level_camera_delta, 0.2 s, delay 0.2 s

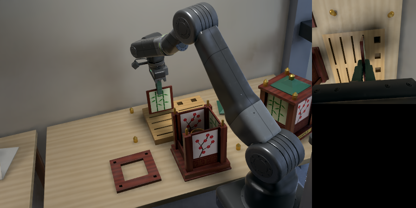R -62 740 1187, 0 100 0, -25 0 97, 5. Camera 899, -6 56 83, 99 10 0

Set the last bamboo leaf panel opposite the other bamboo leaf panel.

R529436460500526500495
